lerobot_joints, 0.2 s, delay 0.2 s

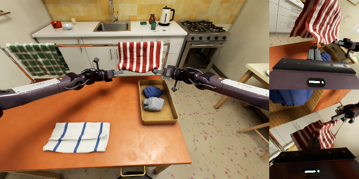R joints 86 54 -105 85 2 20 -63, 692 -135 1006, 59 76 -28, -56 63 54, 2. L joints 85 47 -107 83 4 16 -65, 697 89 994, 58 -77 -27, -60 -63 49, 2. Torso joints 700. Base. Head 0 46. Camera 137 0 1412, 69 0 -72, 0 -100 0
{"right_j1.pos": 85.7, "right_j2.pos": 53.5, "right_j3.pos": -105.3, "right_j4.pos": 84.7, "right_j5.pos": 1.8, "right_j6.pos": 19.6, "right_j7.pos": -62.6, "right_grip.pos": 2, "left_j1.pos": 85.3, "left_j2.pos": 47.4, "left_j3.pos": -107.0, "left_j4.pos": 82.9, "left_j5.pos": 4.1, "left_j6.pos": 16.1, "left_j7.pos": -65.0, "left_grip.pos": 2, "t1.pos": 700.1, "forward.pos": 0.0, "left.pos": 0.0, "turn_left.pos": 0.0, "pan.pos": 0.0, "tilt.pos": 45.9}

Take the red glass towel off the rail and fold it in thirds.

{"right_j1.pos": 85.7, "right_j2.pos": 53.5, "right_j3.pos": -105.3, "right_j4.pos": 84.6, "right_j5.pos": 1.7, "right_j6.pos": 19.7, "right_j7.pos": -62.5, "right_grip.pos": 0, "left_j1.pos": 86.0, "left_j2.pos": 49.5, "left_j3.pos": -105.6, "left_j4.pos": 86.2, "left_j5.pos": 1.9, "left_j6.pos": 14.1, "left_j7.pos": -61.0, "left_grip.pos": 0, "t1.pos": 700.1, "forward.pos": 0.0, "left.pos": 0.1, "turn_left.pos": 0.0, "pan.pos": 0.0, "tilt.pos": 45.9}
